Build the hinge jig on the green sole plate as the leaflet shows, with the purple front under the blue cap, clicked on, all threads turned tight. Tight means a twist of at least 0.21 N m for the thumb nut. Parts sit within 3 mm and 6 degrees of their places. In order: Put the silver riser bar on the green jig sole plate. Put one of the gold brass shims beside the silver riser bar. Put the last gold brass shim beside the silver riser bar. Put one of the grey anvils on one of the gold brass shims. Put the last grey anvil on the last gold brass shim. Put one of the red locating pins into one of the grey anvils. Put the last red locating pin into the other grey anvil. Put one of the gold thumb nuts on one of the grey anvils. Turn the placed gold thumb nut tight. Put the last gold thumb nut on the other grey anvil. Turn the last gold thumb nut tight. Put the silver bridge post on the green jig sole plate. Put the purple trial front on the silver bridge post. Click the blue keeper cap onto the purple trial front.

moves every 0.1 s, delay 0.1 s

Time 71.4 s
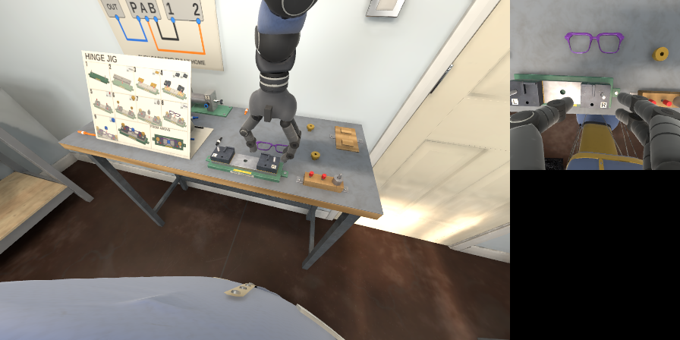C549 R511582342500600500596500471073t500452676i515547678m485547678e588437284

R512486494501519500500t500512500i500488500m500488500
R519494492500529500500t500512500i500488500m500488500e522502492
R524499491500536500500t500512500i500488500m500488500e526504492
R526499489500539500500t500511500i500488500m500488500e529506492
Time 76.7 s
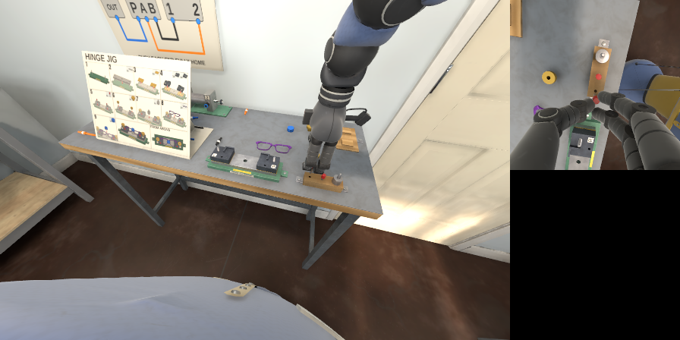C549 R540585331500600500484500401000t500489676i515514679m485505676e619444274

R498490499
R496481500
R486476502499498500500
R475476504498497500500e482490500
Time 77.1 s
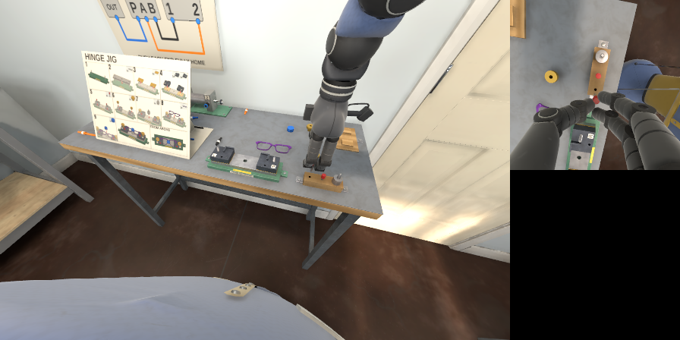C549 R539581331500600501484500401000t500489676i515514679m485505676e619443271

R463484508498496499500e471491512
R454494510498495499500e465496524
R450499511497494500500e462500529
R452501510497494500500e463501528
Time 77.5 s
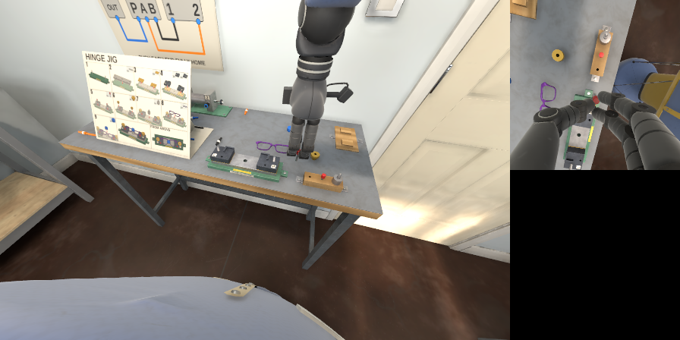C549 R525574334501600498490498401000t500489676i515514679m485505676e606439276

R459506508498495500500e469505526
R468512506499496501500e476508524
R482516503
R493515501500499501500
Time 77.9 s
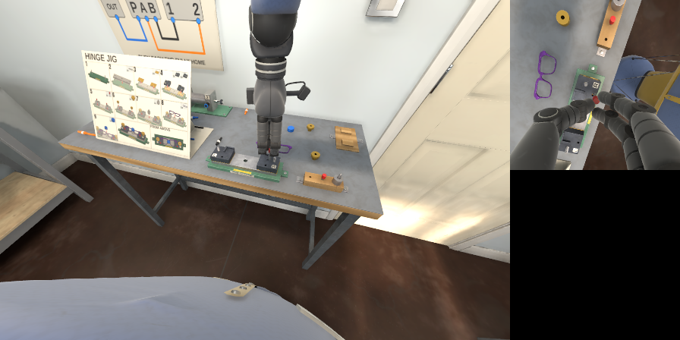C549 R508577338502600494497494400000t500489676i515514679m485505676e592440287

R498509500
R499502499
hold
hold
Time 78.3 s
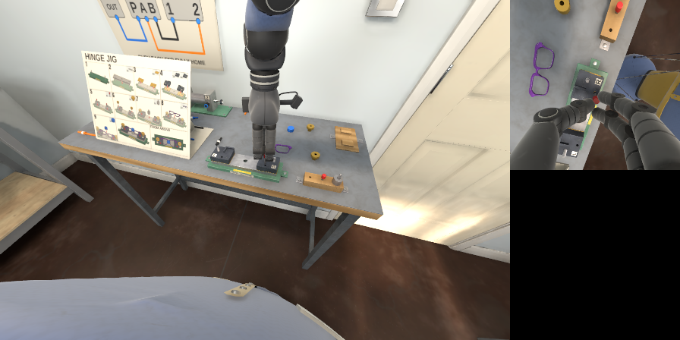C549 R506582338501600494498494400000t500489676i515514679m485505676e590443291

R498501500500500499500
R498503500
R498504500500500499500
R499504500
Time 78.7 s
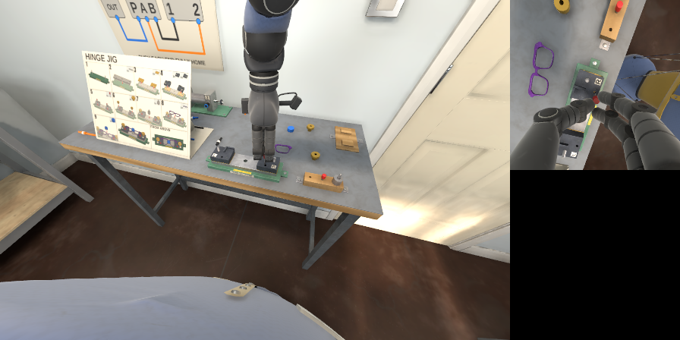C549 R506583338501600494498494400000t500489676i515514679m485505676e590443292

R499504500
R499504499
R499504499
Rt500505498
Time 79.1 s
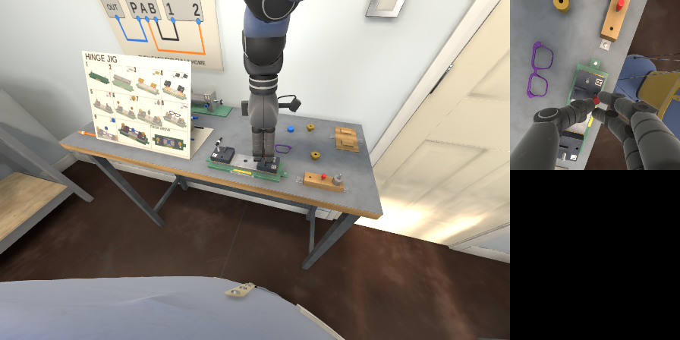C549 R506584339502600494498494400000t500489676i515514679m485505676e589444293

hold
hold
R499503500
R499506500
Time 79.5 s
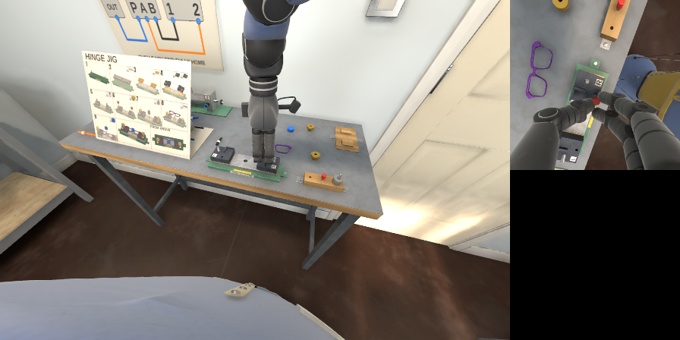C549 R506585339502600494498494400000t500489676i515514679m485505676e589444293

R500508500
R500508499
R499506499
R499505499
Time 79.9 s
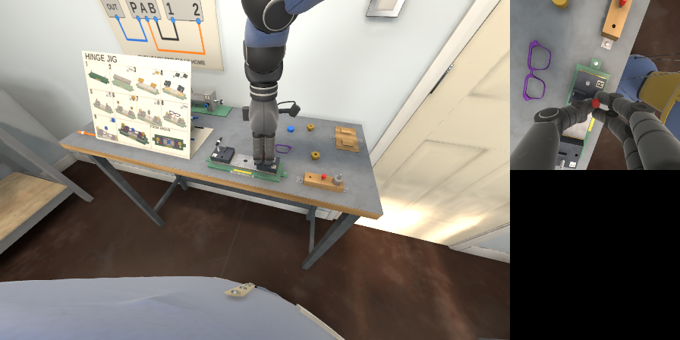C549 R506588339502600494498494400000t500490676i515510677m485505676e589445295

Rt500504499
hold
hold
Rt500502499i500497499
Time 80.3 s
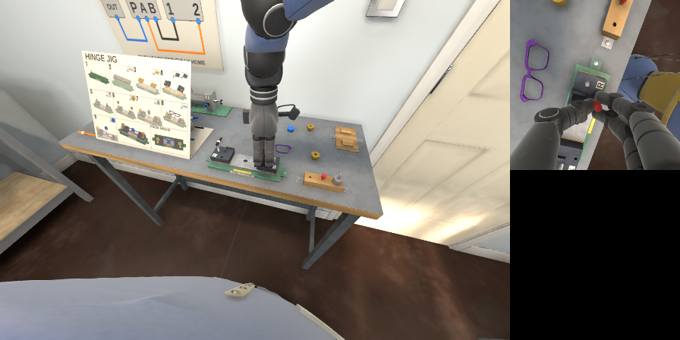C549 R506589339502600494498494400000t500491676i515509677m485505676e589446296

Rt500500499i500499500
Rt500498500i500502500m500502500
Rt500497500i500503500m500503500
Rt500496500i500504500m500505500
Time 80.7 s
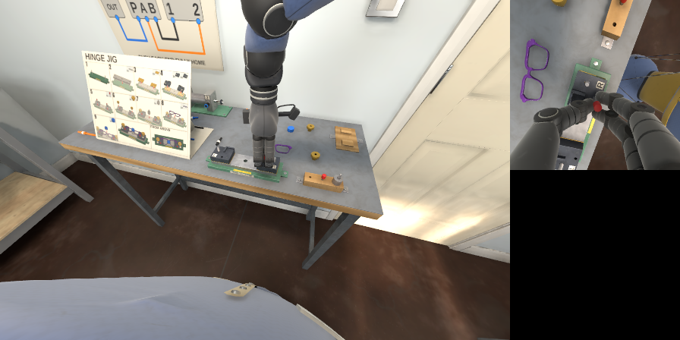C549 R506589339502600494498494400000t500489676i515510677m485505676e589446296

Rt500493500i500507500m500509501
Rt500493500m500509501
Rt500495501m500508502
Rt500496501i500502501
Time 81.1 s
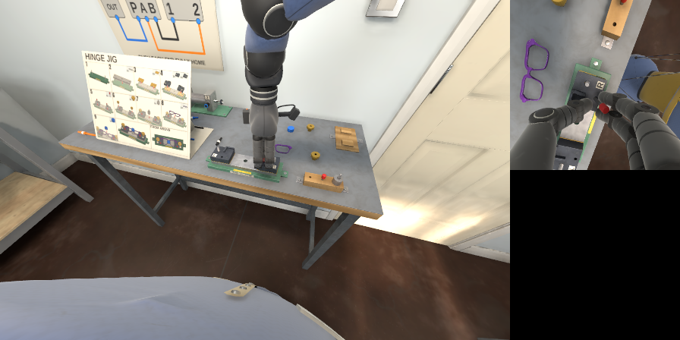C549 R506589339502600494498494400009t500483676i515516677m485513677e589446296

Rm500503501
Rt500497501
hold
R498499500
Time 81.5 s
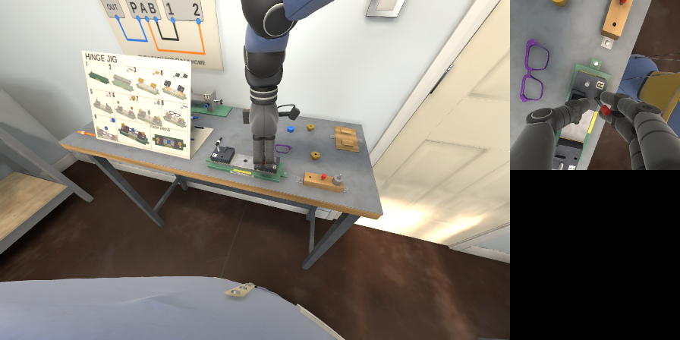C549 R506589339502600494498494400015t500481676i515518678m485518678e589446296

R498498500
Rt500498501
R499498499t500500501
Rt500501500
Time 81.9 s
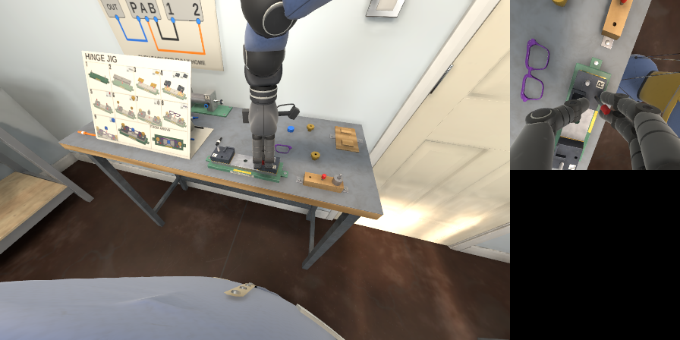C549 R506589339502600494498494400017t500479677i515518678m485518678e589446296

hold
hold
R499500499501500500500t500496500i500505500m500505500
R498501498502500501500e503499497
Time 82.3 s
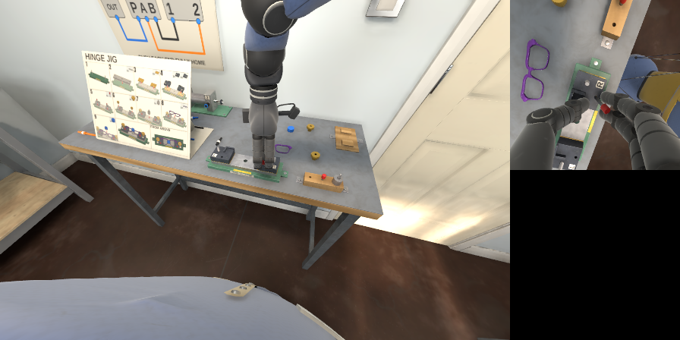C549 R506589339502600494498494400016t500480677i515518678m485518678e589446296

R498501497503500502500t500496500e505499497
R498500497503500502500e507501498
R499501498503500501500t500498500
R499501498502500501500
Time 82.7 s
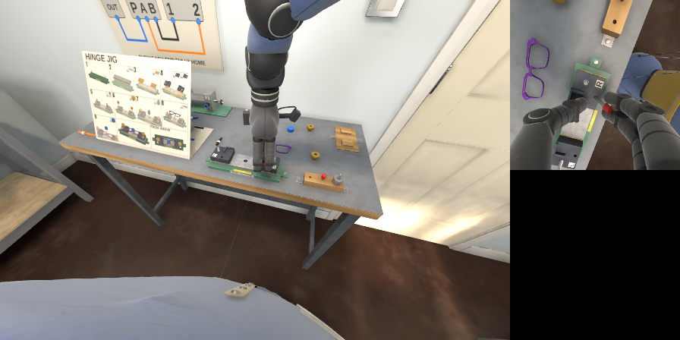C549 R506589338500600498498498400025t500476677i515523678m485523678e591445294

R499501498501500501500
R499500499
hold
hold
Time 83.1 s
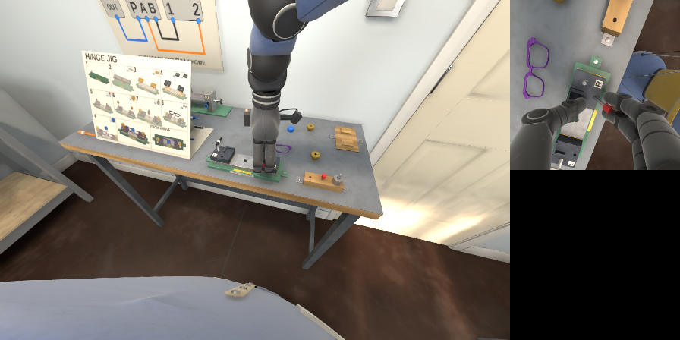C549 R506589338498600500498500400026t500475677i515523678m485523678e592445294

hold
Rt500505500i500494500m500495500
hold
Rt500505500m500495500
Rt500505500i500494500m500494500
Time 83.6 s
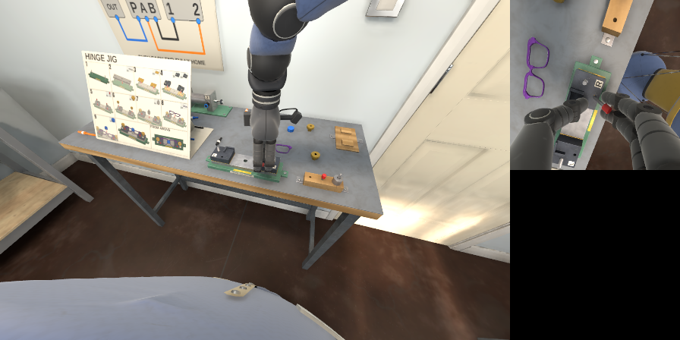C549 R506589338498600500498500400018t500478677i515519678m485520678e592445294

Rt500505500i500494500m500494500
Rt500505500i500494500m500494500
Rt500505500i500494500m500494500
Rt500505500i500497500m500494500
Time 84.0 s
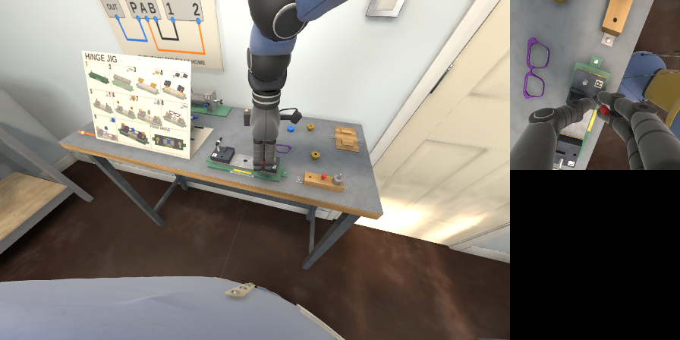C549 R506589338498600500498500400007t500483677i515513679m485513678e592445294

Rt500505500i500499499m500494500
Rt500505500
Rt500503500i500497499m500499500
Rt500503498i500493498m500497498
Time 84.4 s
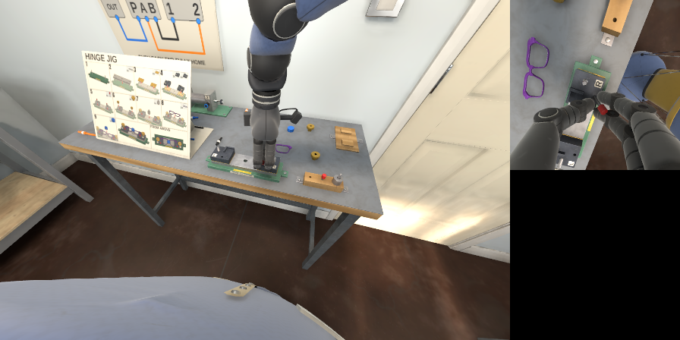C549 R506589338498600500498500400000t500489677i515513679m485507678e592445294

Rt500503498m500497498
hold
hold
R499500502
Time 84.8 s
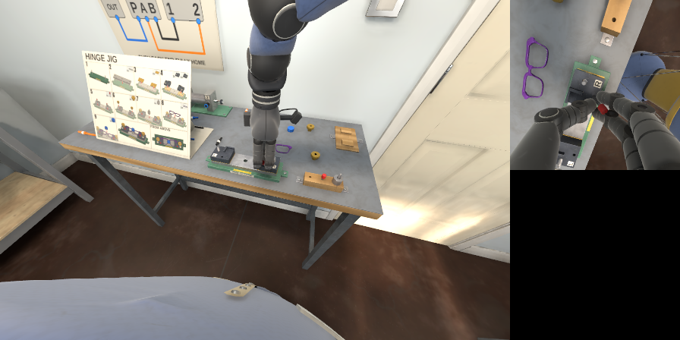C549 R506590337498600499498499400000t500491675i515512679m485506677e592446294

hold
R499500502
hold
hold
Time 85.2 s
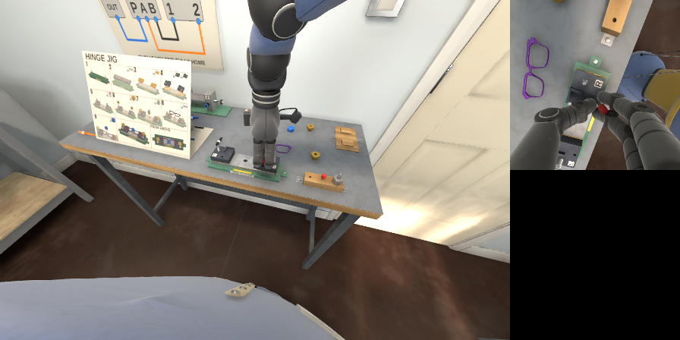C549 R506589338499600499498499400000t500491675i515513679m485506677e592446294

R498500500
R498500499
R499500499
R501500499i500493497
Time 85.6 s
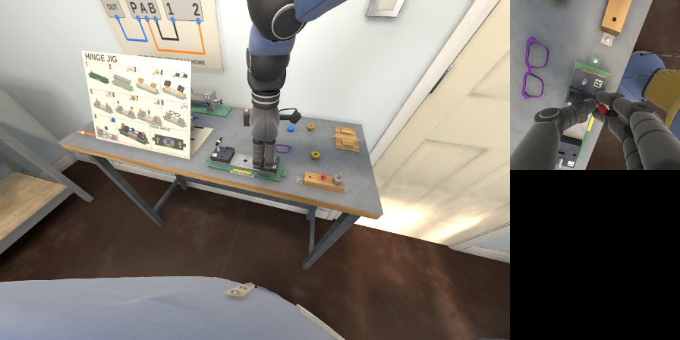C549 R506590337499600499498499400000t500491675i515512679m485506677e592446294

Rt500502499m500498499
R501499501t500503499i500493497m500497499
R501499502t500504498i500492497
R501499502t500504498m500496499
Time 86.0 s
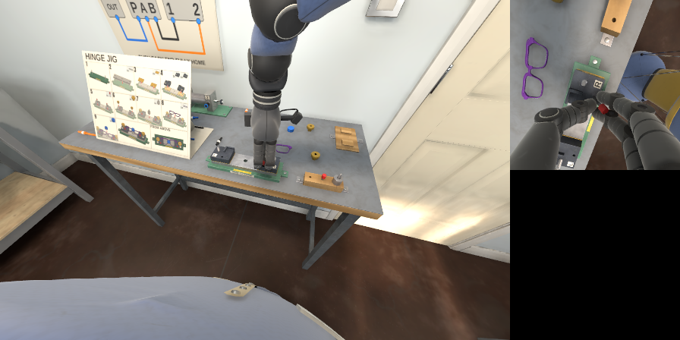C549 R506590337498600499498499400000t500492675i515512679m485505677e593446294

R501500502t500505498i500490496m500496498
R500500503t500505498i500489496m500495498
R498499503t500506497i500488495
Rm500495497
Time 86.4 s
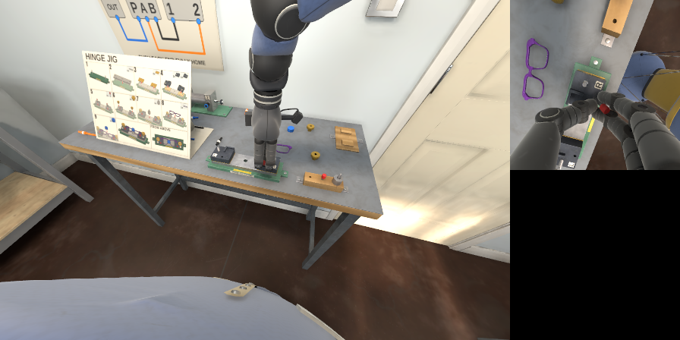C549 R507590338498600499498499400000t500493674i515514680m485505677e593446294

R497500502
hold
R497499501
R498499499i500487495
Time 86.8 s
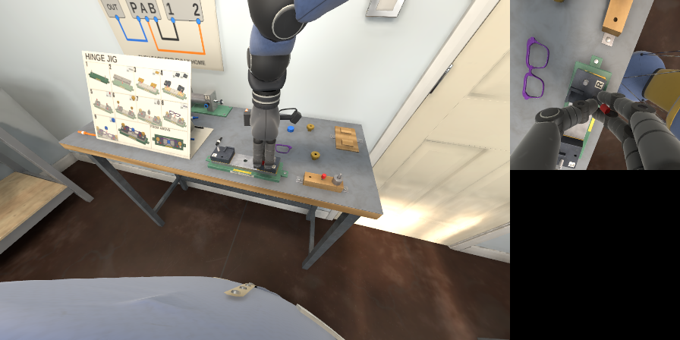C549 R506590338498600499498499400000t500494674i515514679m485505676e592446295

hold
R499499499m500494498
R500499499
R501499499
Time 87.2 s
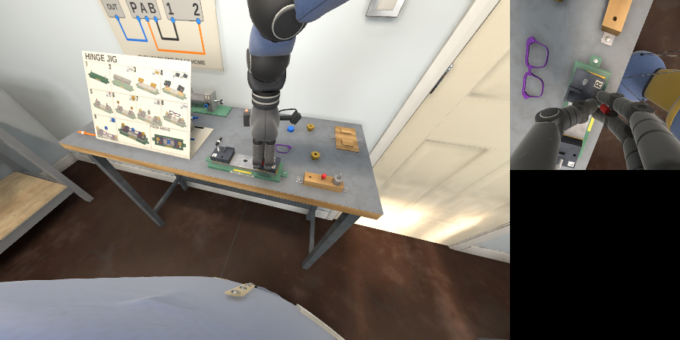C549 R506590338498600499498499400000t500493674i515512679m485505676e592446294

Rt500506497
R501499501
hold
hold
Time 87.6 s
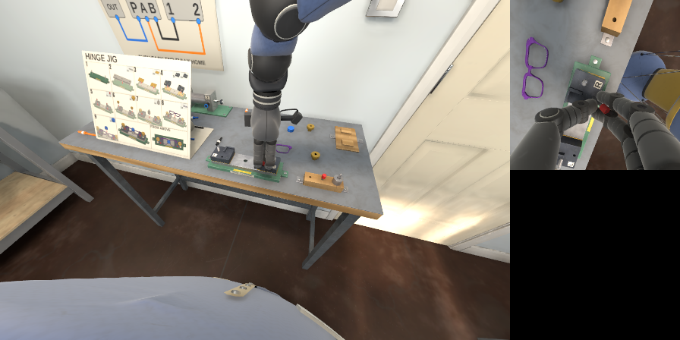C549 R506590337498600499498499400000t500493674i515512679m485504676e593446294

R499499502i500488495
hold
R499499501t500506498
hold
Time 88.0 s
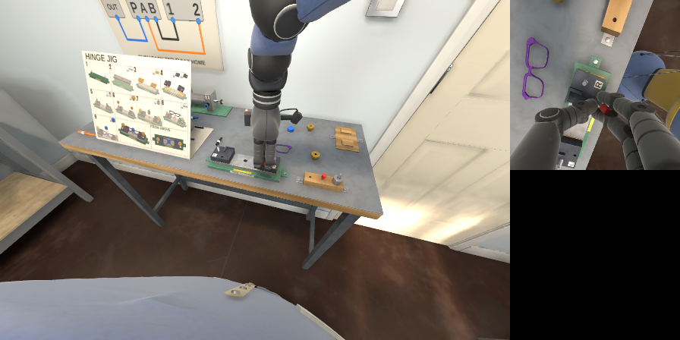C549 R506590338498600499498499400000t500493674i515513679m485504676e593446294

hold
Rt500504498i500489495m500496498
Rt500497500i500496497m500503500
Rt500489502i500503498m500511501
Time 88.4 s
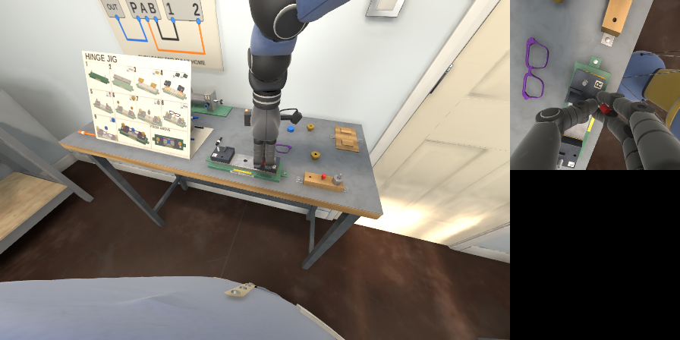C549 R506590338498600499498499400000t500493674i515513679m485505677e593446294

Rt500487503i500506499m500513502
Rt500490502i500506499
Rt500493501m500506501
Rt500495501i500502500
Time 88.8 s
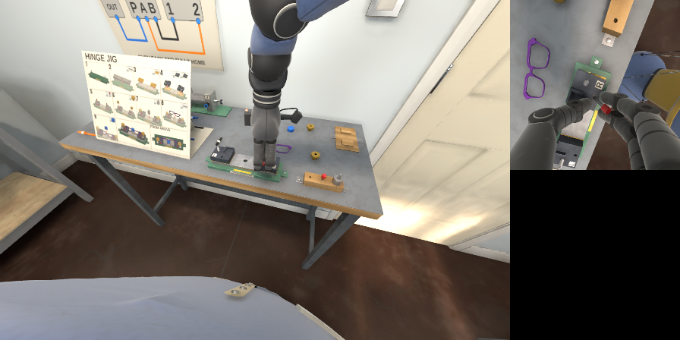C549 R506590338498600500498500400012t500482676i515518678m485517678e593446294

hold
Rt500497501
hold
Ri500499500
hold
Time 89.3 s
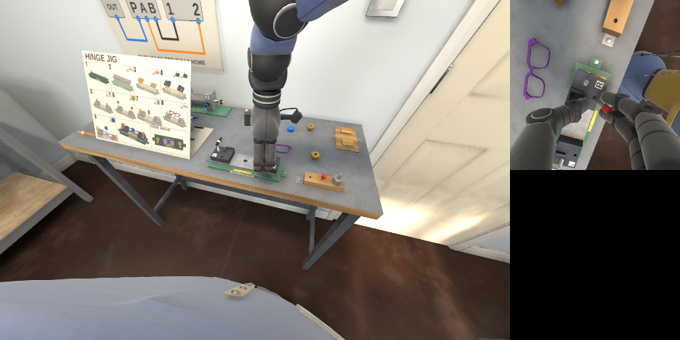C549 R506590338498600500498500400016t500480676i515519678m485518678e593446294

R499499500
R499498500
R499497499
Rt500501500
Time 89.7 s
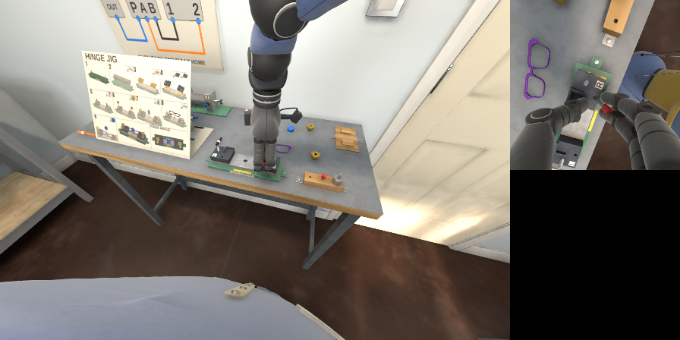C549 R506589338498600500498500400017t500478677i515519678m485518678e593446294

hold
hold
R498500500t500497500i500504501m500505500
Rt500496500i500505501
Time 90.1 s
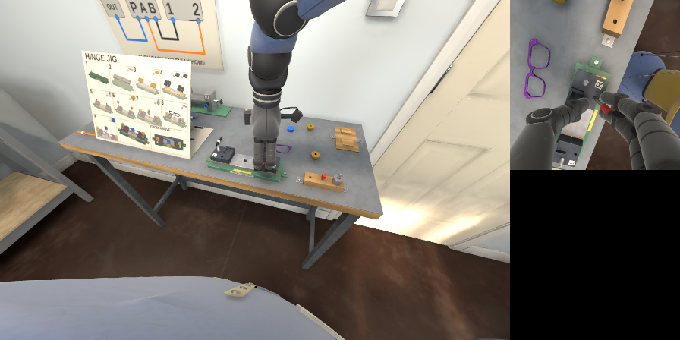C549 R506589338498600500498500400016t500479677i515518678m485518678e593446294

Ri500505500
R499499499501499500500
hold
hold
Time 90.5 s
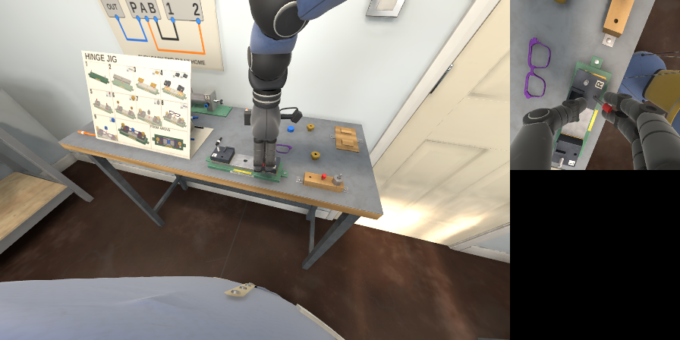C549 R506589338498600500499500400025t500475677i515523678m485523678e593446294

hold
hold
Rt500506500i500495500m500494500
hold
Rt500506500i500495500
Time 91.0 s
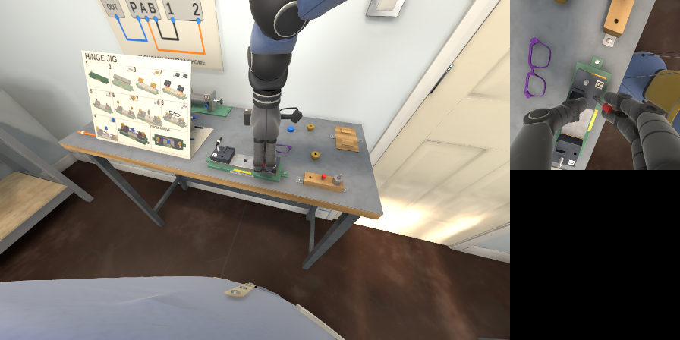C549 R506589338498600500499500400021t500478677i515522678m485521679e593446294

Rt500506500i500495500m500494500
Rt500506500i500495500m500494500
Rt500506500i500495500m500494500
Rt500506500i500495500m500494500
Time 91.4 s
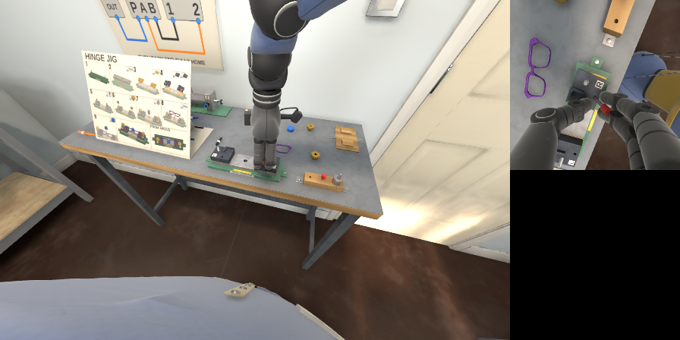C549 R506589338498600500499500400007t500485677i515516678m485514679e593446294

Rt500506500i500495500m500494500
Ri500495500m500495500
Ri500495500
Rt500503499i500498499m500497499
